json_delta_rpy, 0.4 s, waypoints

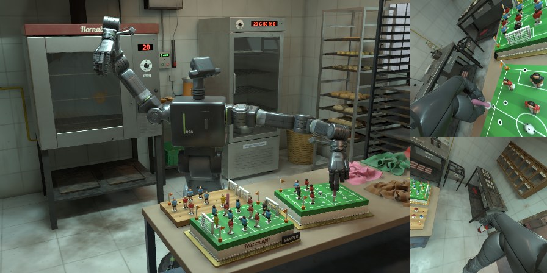R 376 -333 591, 0 0 -100, 100 0 0, 96, tips 15 -12 123, 21 106 124, 4 106 125, -13 107 122, -28 104 102. L 506 617 146, -1 10 -99, -98 21 3, 3, tips 15 -36 124, 24 -55 125, 6 -54 125, -10 -42 56, -22 -42 51. Base. Camera 1995 283 756, -96 -12 -26, -12 99 -1

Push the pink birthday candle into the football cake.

{"right": {"position": {"x": 0.0, "y": -0.1, "z": 0.3}, "rotation": {"roll": 0.3, "pitch": 0.0, "yaw": 0.0}}, "left": {"position": {"x": 1.9, "y": 1.9, "z": -8.4}, "rotation": {"roll": -0.3, "pitch": 0.5, "yaw": 0.2}, "grip": 0.00, "thumb": {"thumb_x": 1.1, "thumb_y": -6.8, "thumb_z": -2.3}, "index": {"index_x": -1.0, "index_y": 4.1, "index_z": -1.5}, "middle": {"middle_x": -0.2, "middle_y": 3.1, "middle_z": -1.3}, "ring": {"ring_x": 0.7, "ring_y": 0.6, "ring_z": 0.6}, "little": {"little_x": 0.4, "little_y": 0.0, "little_z": -0.2}}, "base": {"forward": 0.2, "left": 0.0, "turn_left": 0.0}}
